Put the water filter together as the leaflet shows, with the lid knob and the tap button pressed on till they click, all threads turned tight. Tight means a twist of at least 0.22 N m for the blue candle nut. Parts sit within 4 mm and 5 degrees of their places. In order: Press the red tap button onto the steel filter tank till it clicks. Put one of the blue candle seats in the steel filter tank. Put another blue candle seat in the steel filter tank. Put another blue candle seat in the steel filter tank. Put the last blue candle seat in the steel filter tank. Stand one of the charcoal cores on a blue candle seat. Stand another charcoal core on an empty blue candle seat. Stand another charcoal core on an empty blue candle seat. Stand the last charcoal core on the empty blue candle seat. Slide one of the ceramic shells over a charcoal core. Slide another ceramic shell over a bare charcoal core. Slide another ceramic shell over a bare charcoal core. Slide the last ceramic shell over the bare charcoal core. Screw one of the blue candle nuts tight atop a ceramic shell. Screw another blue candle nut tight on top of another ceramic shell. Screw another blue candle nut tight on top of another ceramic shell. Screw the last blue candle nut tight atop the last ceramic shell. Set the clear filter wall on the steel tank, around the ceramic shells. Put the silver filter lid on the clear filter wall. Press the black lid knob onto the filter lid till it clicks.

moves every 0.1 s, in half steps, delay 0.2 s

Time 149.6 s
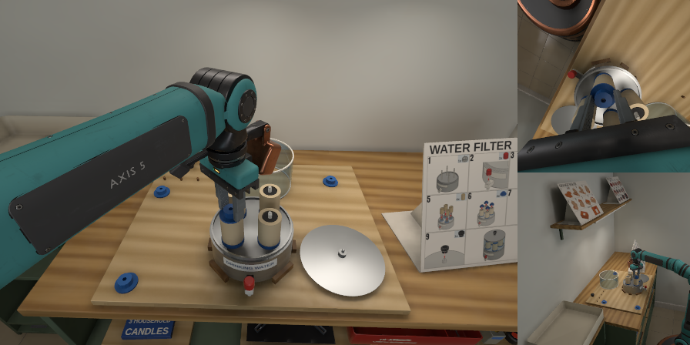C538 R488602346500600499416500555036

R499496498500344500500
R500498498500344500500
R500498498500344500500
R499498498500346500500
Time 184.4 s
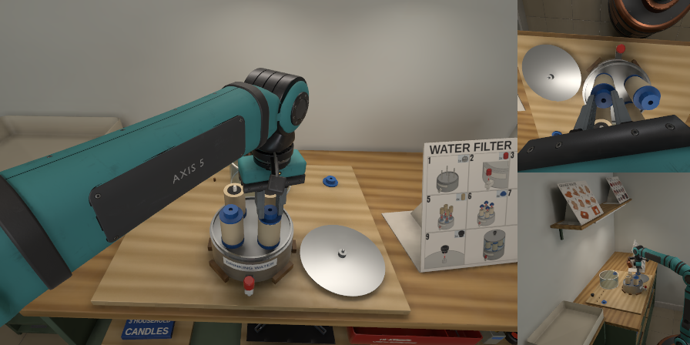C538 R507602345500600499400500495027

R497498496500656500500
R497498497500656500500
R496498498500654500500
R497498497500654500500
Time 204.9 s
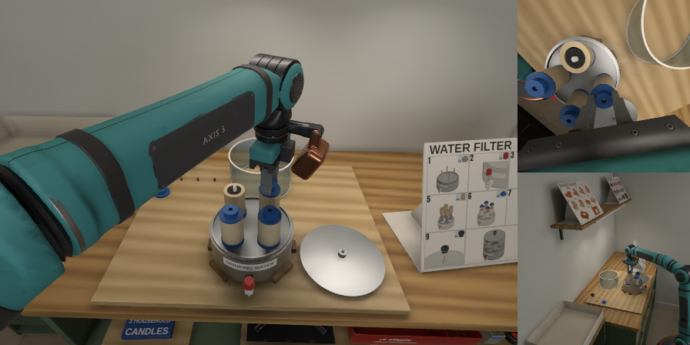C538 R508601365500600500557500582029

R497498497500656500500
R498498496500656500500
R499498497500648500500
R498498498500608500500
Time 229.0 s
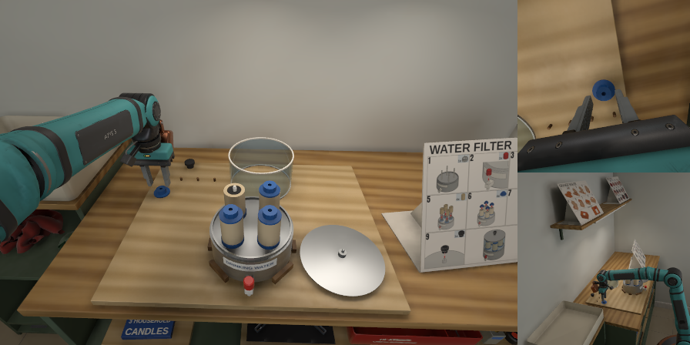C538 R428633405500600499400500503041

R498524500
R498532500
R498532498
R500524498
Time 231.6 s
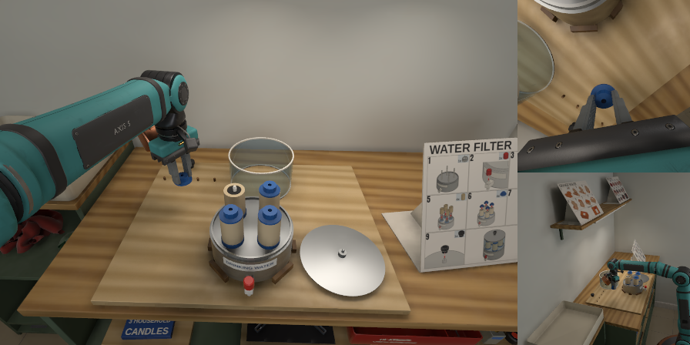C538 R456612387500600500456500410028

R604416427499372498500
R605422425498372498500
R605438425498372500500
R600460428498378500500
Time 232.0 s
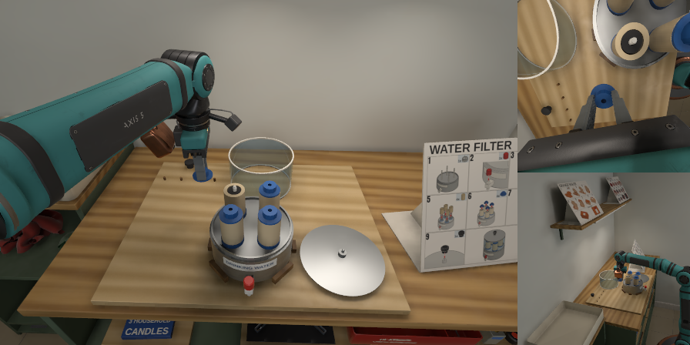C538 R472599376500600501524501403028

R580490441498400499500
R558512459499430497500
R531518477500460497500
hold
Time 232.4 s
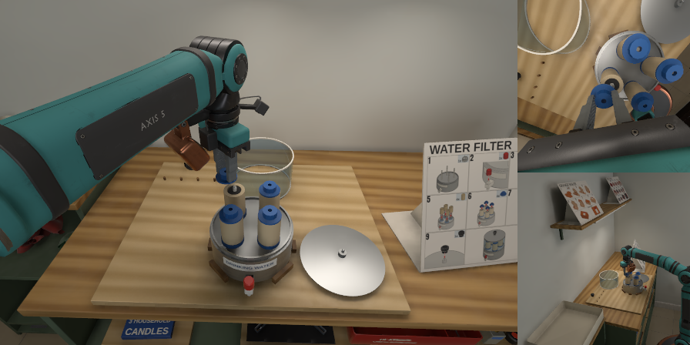C538 R486596366500600500573500432028

R503504495500492500500
hold
hold
hold
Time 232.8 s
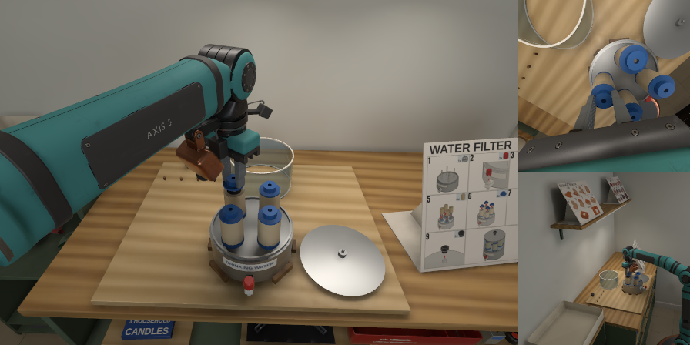C538 R488598365500600500578500438028

R499504498
R500510500
R500512500
R499512498
hold
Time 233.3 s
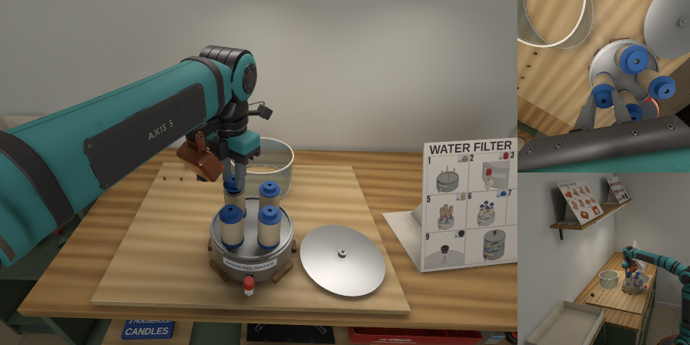C538 R488599365500600500579500438028

hold
hold
hold
R499502498
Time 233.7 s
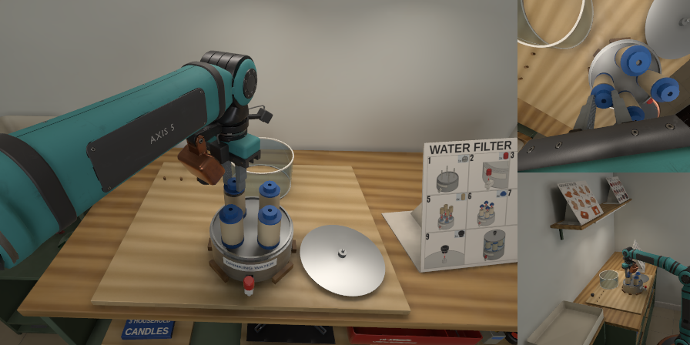C538 R488600365500600500578500438028

R499506498500508500500
R499506498500546500500
R497502497500592500500
R497500497500628500500
R497500497500646500500
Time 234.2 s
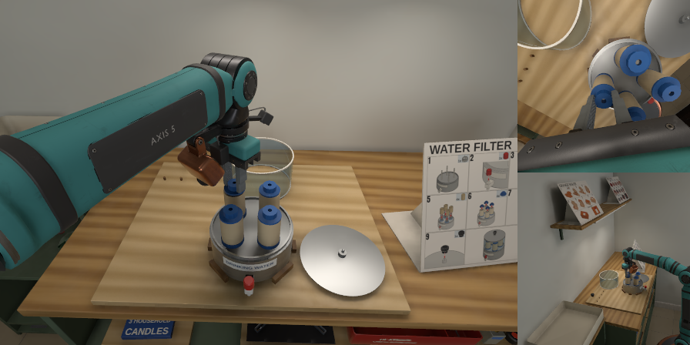C538 R488601365500600500571500429028

R498500496500652500500
R499500497500654500500
R498500498500656500500
R498500498500656500500
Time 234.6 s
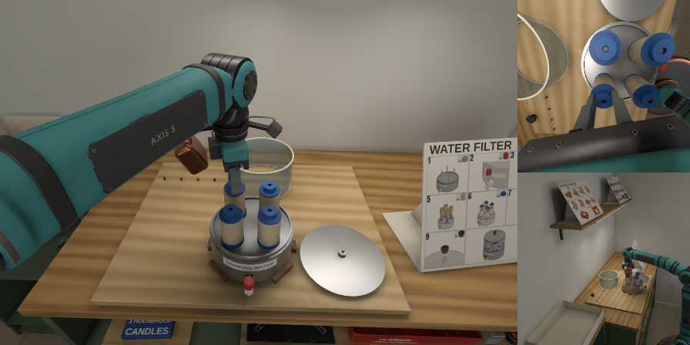C538 R488601365500600500502500400028

R497500497500656500500
R498500496500656500500
R497500497500656500500
R497500498500656500500
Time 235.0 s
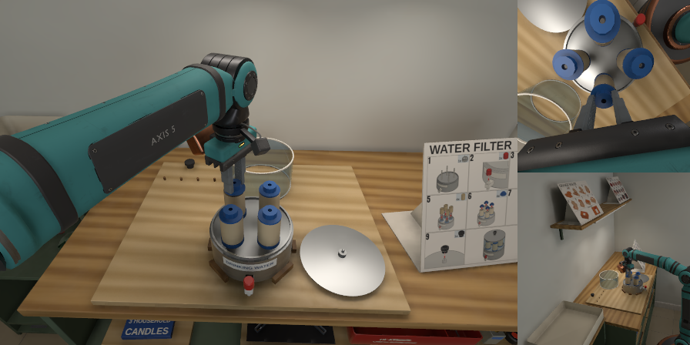C538 R488601365500600500427500431028

R497500496500656500500
R497500497500656500500
R498500498500656500500
R497498496500656500500
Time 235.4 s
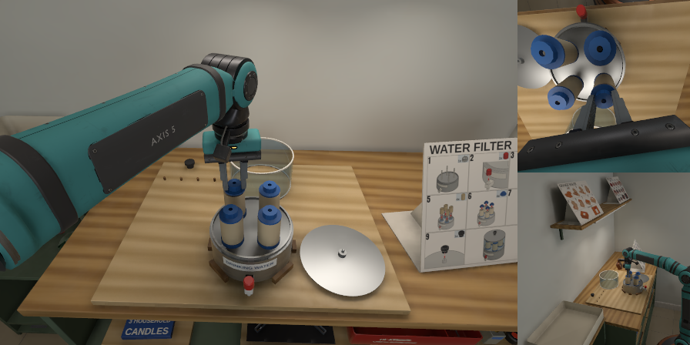C538 R488601365500600500400500508028

R497498497500656500500
R498498497500656500500
R497498497500656500500
R497498498500656500500
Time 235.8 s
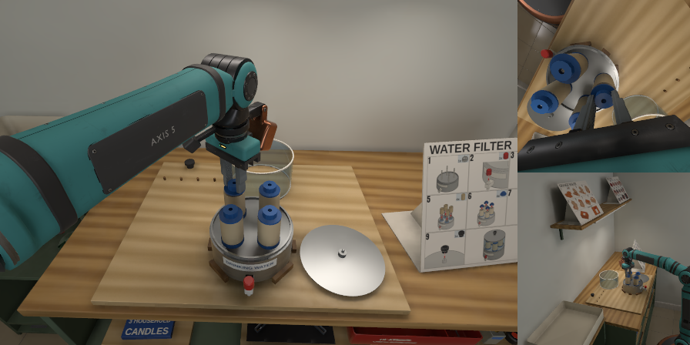C538 R488601365500600500439500579028

R497498497500656500500
R496498498500656500500
R498498498500656500500
R497498497501656502500
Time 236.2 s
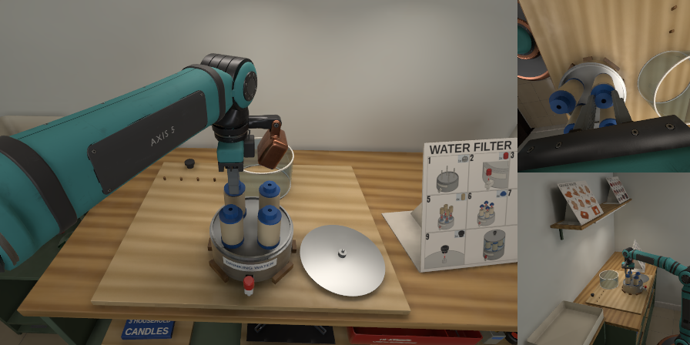C538 R488601365500600500518500598028

R496498497501654502500
R497498497500654500500
R497498498500654500500
R496498498500648500500
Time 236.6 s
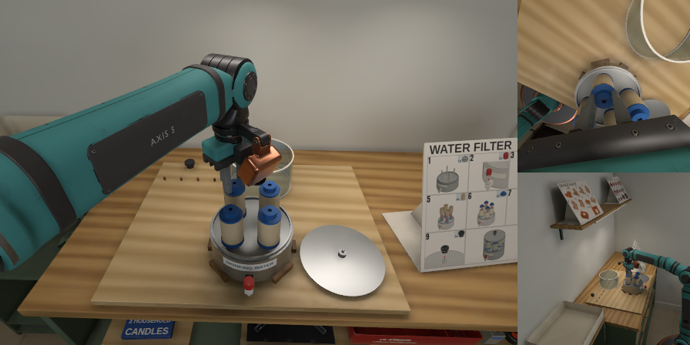C538 R488601365500600500585500552028

R497498497500610500500
R498498498
hold
hold
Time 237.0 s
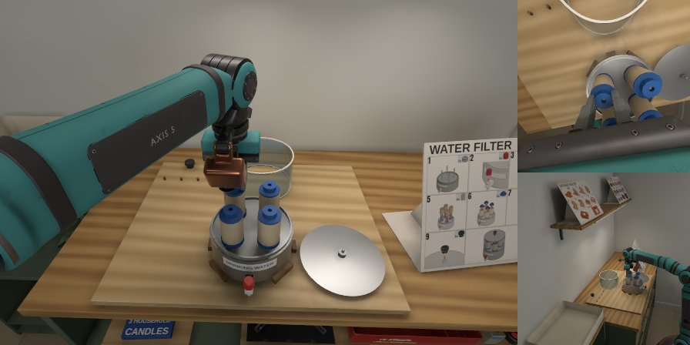C538 R488601365500600500598500483028

hold
hold
R498498499500500500510
R498498499500500500507
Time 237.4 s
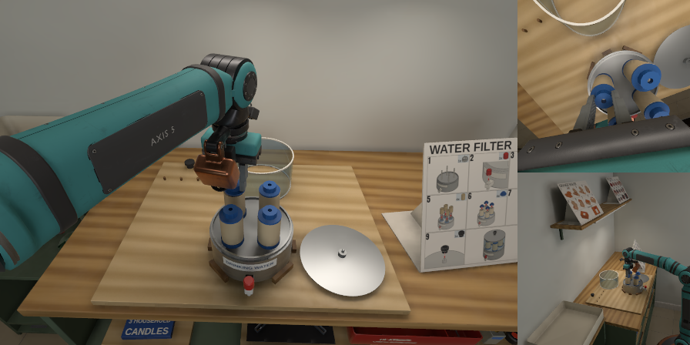C538 R488601365500600500597500476028

R497498497500492500500
R499496496500454500500
R499496496500408500500
R500496498500374500500
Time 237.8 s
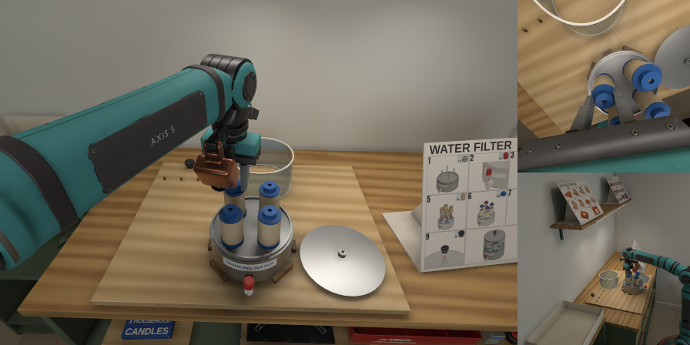C538 R488602365500600500597500478035

R498496498500356500500
R498498498502348500500
R497498497502346501500
R498498496500346500500
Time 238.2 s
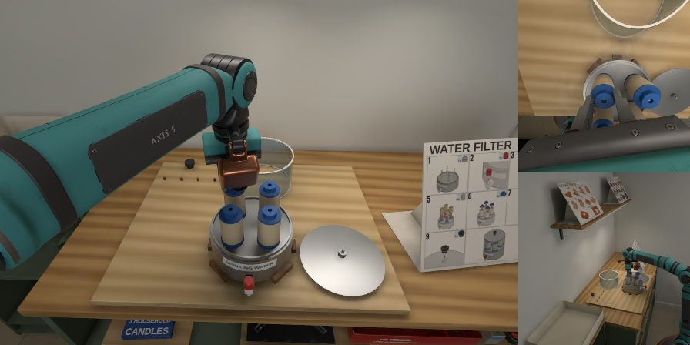C538 R488601365500600500591500541035

R498496496500346500500
R499496498500344500500
R499496498500344500500
R500498498502344500500
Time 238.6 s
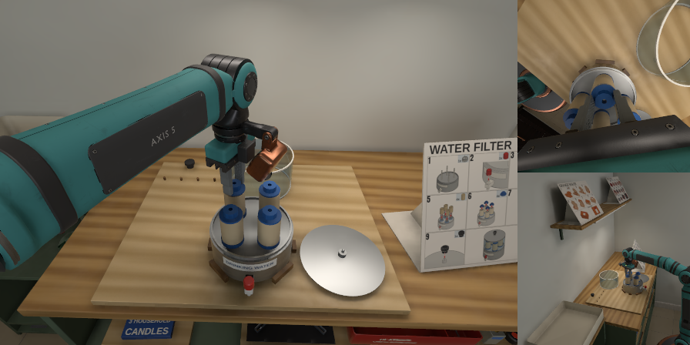C538 R488601365500600500531501595035

R498498498502346500500
R498498498502346500500
R499496497500346500500
R500496497500346500500
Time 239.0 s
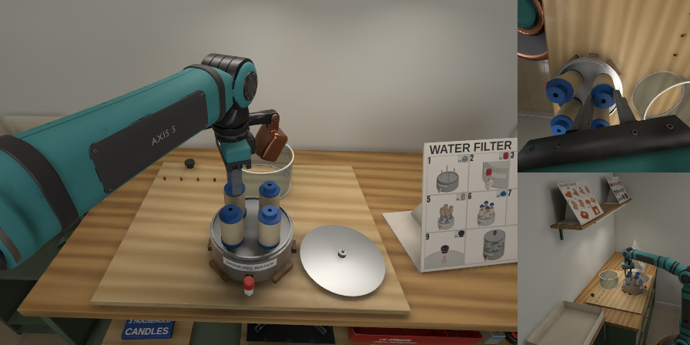C538 R488601365500600500450500586035

R499498496500346500500
R498498497500344500500
R499498496500344500500
R498496498500344500500
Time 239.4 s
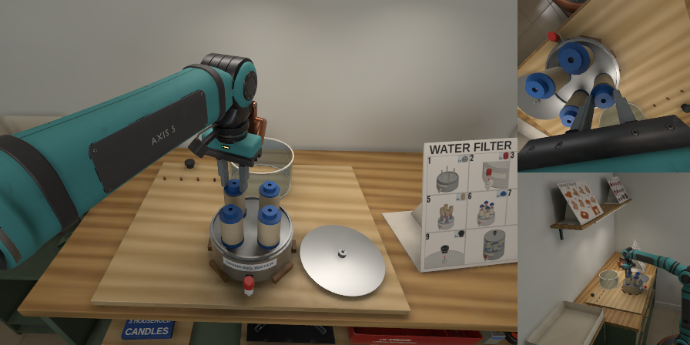C538 R488601365500600499402500521035

R498496498500346500500
R499496497500346500500
R499498497500346500500
R500498497500346500500
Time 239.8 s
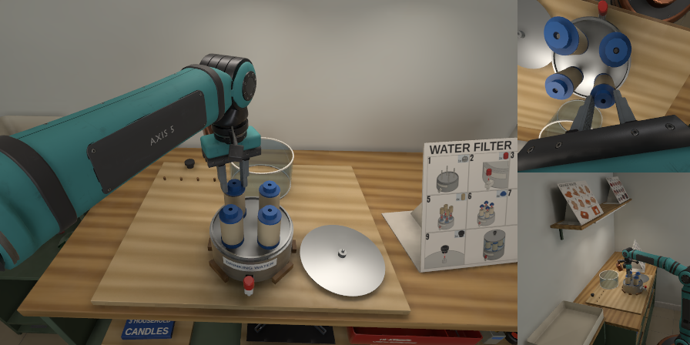C538 R488601365501600500419500441035

R499498498500352500500
R499496498500392500500
R498496498500436500500
hold
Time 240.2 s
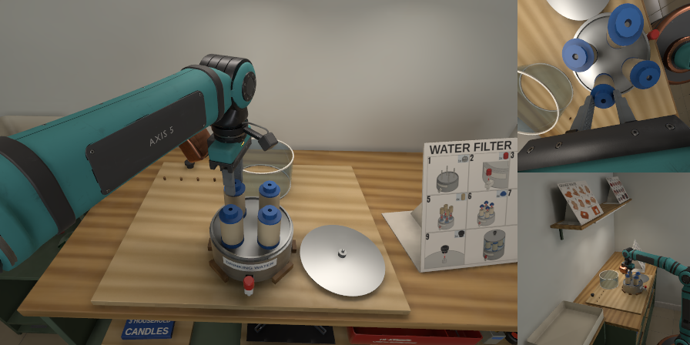C538 R488601365501600500488500401035

R498498498500490500486
hold
hold
hold
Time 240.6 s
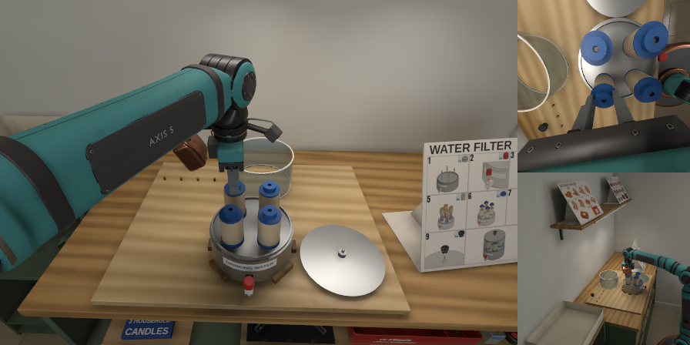C538 R488601365501600500507500400029

R498498498500508500500
R498498498500548500490
R498498498500592500500
R498498498500628500500
R498498496500644500500
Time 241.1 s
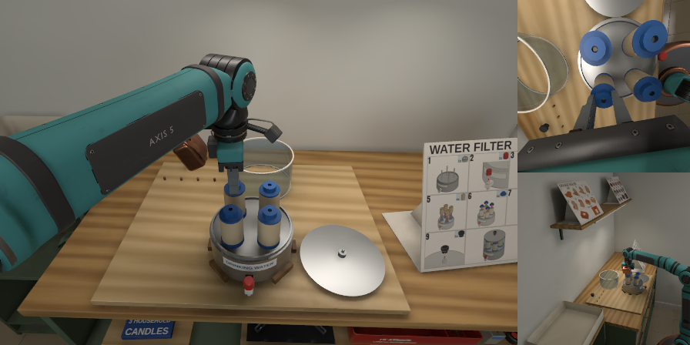C538 R488601365501600500495500400028

R499498496500652500500
R498498497500654500500
R499498496501654502500
R498498496500654500500
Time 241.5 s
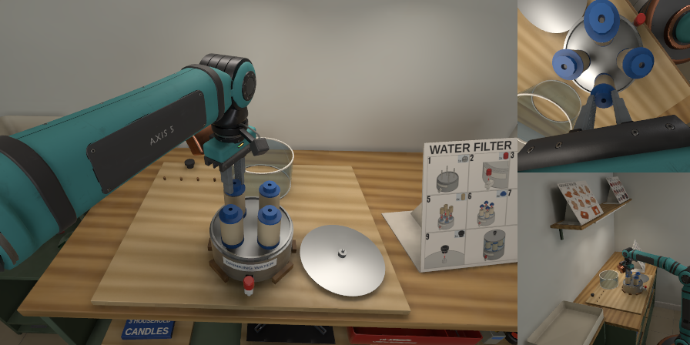C538 R488601365501600500427500432028

R497498496500654500500
R497498495500656500500
R498498496500656500500
R497498496500656500500
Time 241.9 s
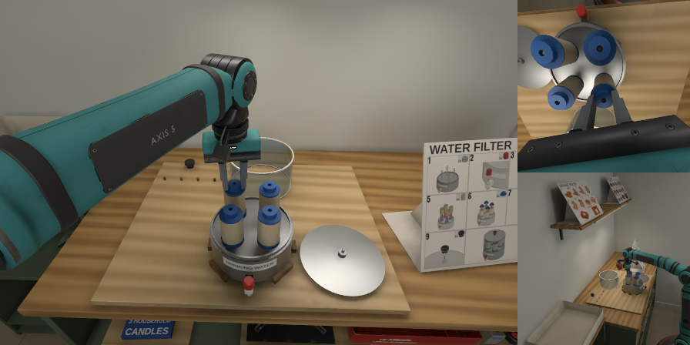C538 R488601365500600499400500508028

R497498497500654500500
R498498497500654500500
R497498497501654499500
R497498498501656498500
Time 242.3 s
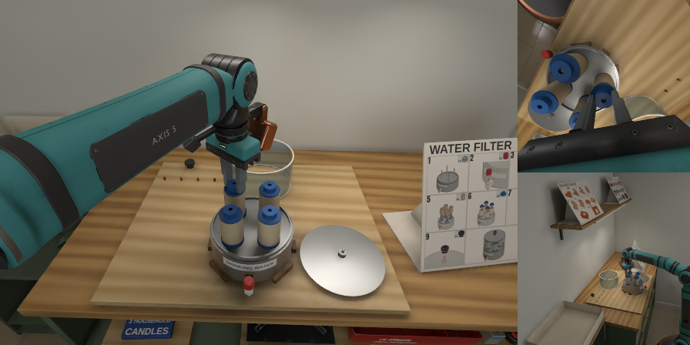C538 R488601365500600499439500580028

R497498497500656500500
R496498498500656500500
R496498498500654500500
R497498497500654500500
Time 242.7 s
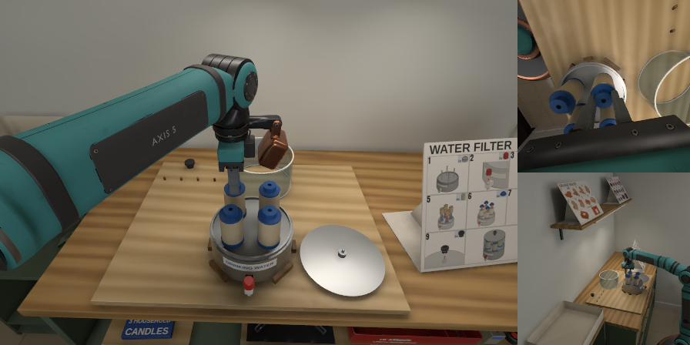C538 R488601365500600500519500598028

R496498497500654500500
R496498498500656500500
R497498498500656500500
R496498498500648500500
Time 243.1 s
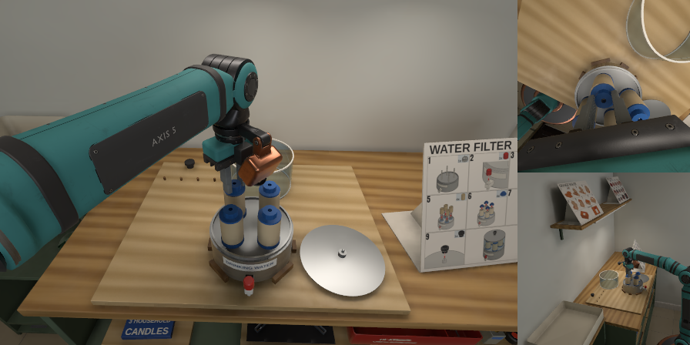C538 R488601365500600500585500552028

R498498500500608500500
R498498498
R498498498500526500500
hold
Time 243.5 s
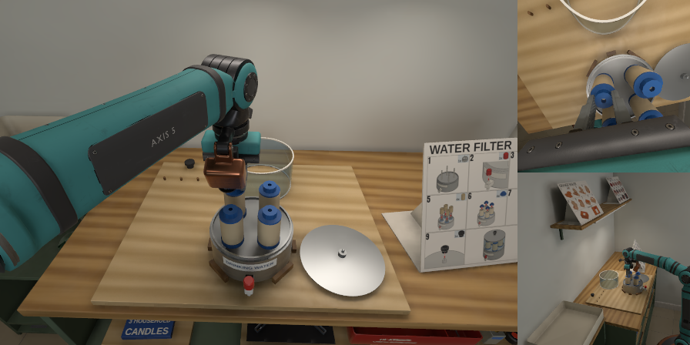C538 R488602365500600500598500482028

hold
hold
R498498499500500500510
R498498499500500500508
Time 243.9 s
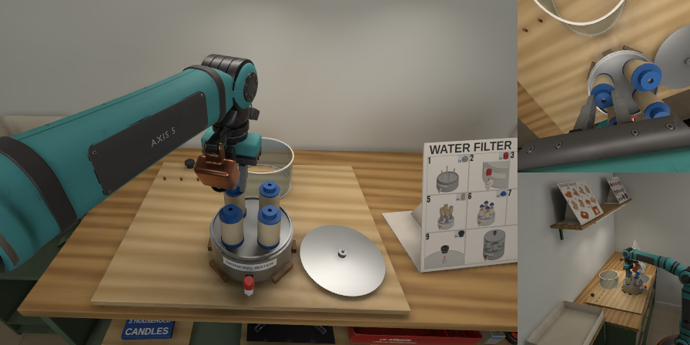C538 R488602365500600500597500476028

hold
hold
R499496496500492500500
R499496496500454500500
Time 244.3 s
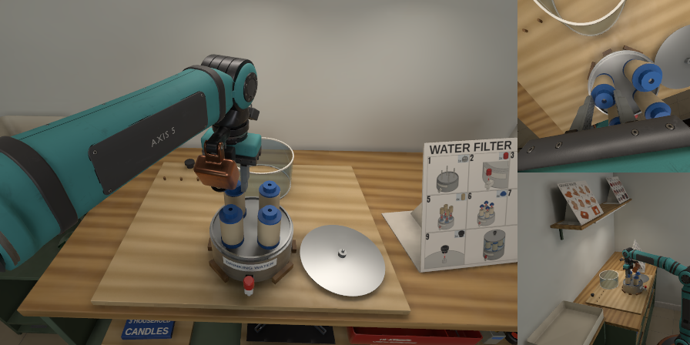C538 R488602365500600500597500475036

R500496498500408500500
R498498498502372500500
R498498498502356500500
R498498498500350498500
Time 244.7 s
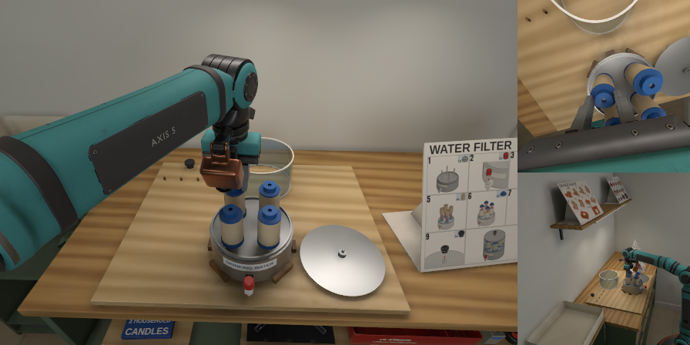C538 R488602365499600500600501503036

R499496497501346498500
R499496497501344498500
R497498497500344500500
R498498497500346500500
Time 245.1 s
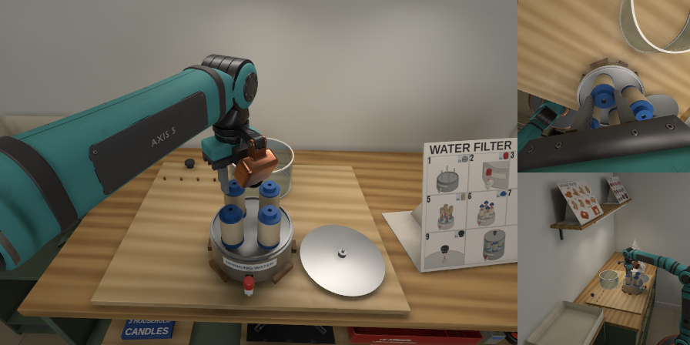C538 R488602365500600500567500575036

R498498496500346500500
R500496498500346500500
R498496498500346500500
R498498498502346500500
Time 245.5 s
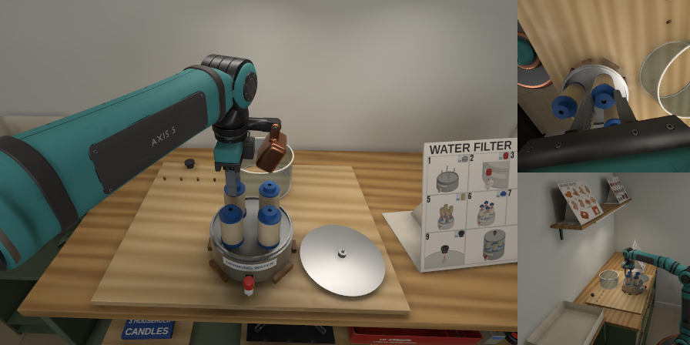C538 R488602365500600499500501600036

R499498497502344501500
R500498497502344501500
R499496499500344500500
R498496497500346500500
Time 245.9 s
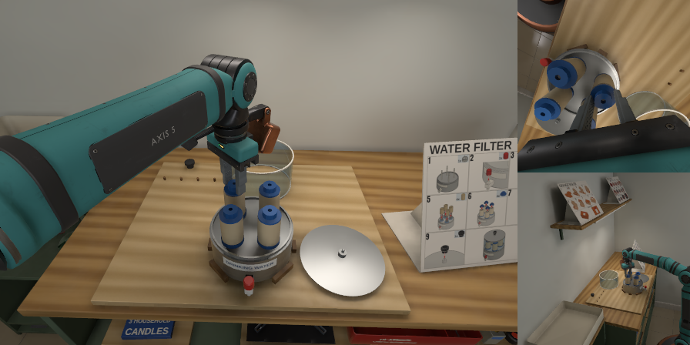C538 R488602365500600500419500558036

R499496496500346500500
R500498496500346500500
R498498498500346500500
R499498497500346500500
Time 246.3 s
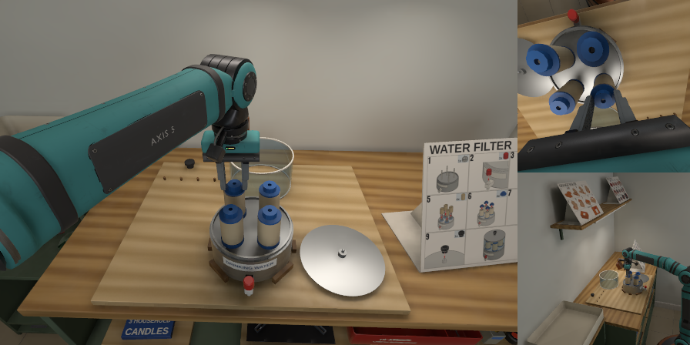C538 R488602365500600499402500479036

R498496499500344500500
R499496499500344500500
R499496498500352500500
R498498496500392500500
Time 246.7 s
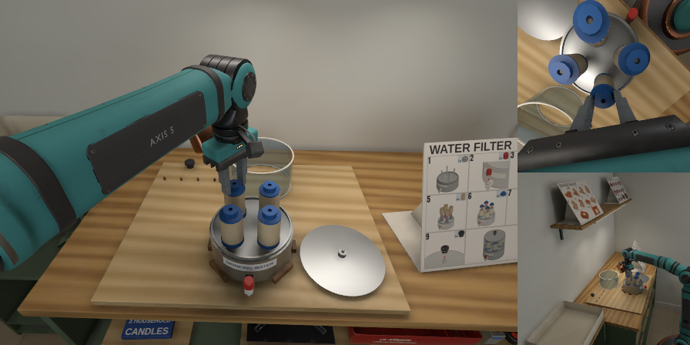C538 R488602365501600500450500413036

R499498496500438500500
hold
R498498498500490500485
hold
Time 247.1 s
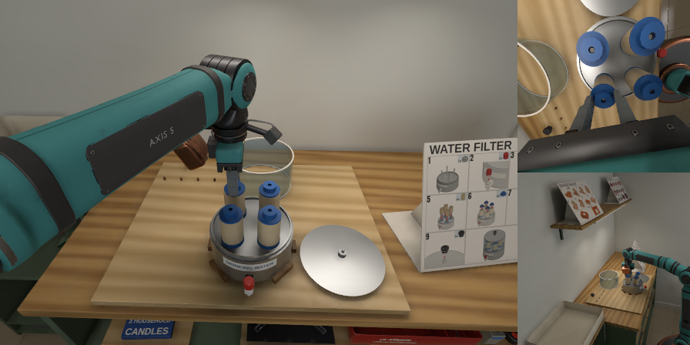C538 R488602365501600500504500400036

hold
hold
R498496498500508500500
R498496498500548500491
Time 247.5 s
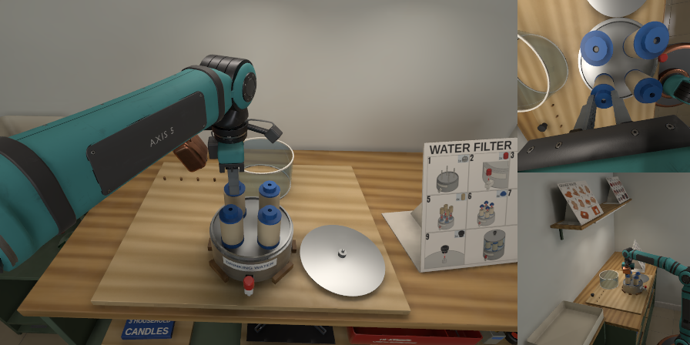C538 R488602365500600500507500400027

R498496498500592500500
R498498498500628500500
R498498496500644500500
R499498496500652500500
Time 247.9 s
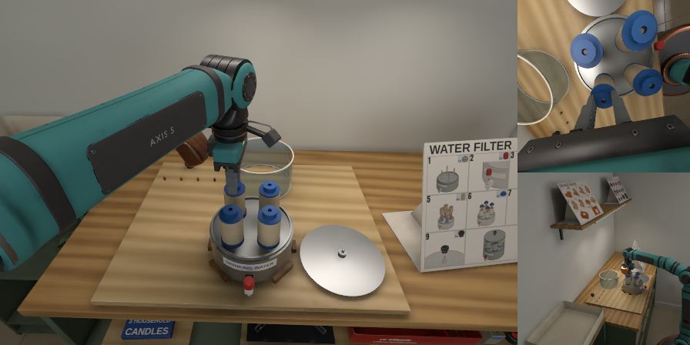C538 R488602365500600500470500405027

R498498497500654500500
R497498497500654500500
R498498496500654500500
R497498496500654500500
